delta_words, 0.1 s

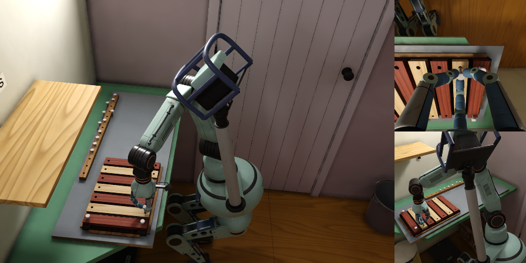R -124 1168 907, 2 100 -3, -55 -1 -83, 10, tips 0 -11 146, 12 7 146, -12 7 146. Base. Camera 1262, 4 65 76, 100 -6 0

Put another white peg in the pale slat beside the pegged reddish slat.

R down 12 tipaway 0 close 10t500513493i483490489m518491489 B500500500
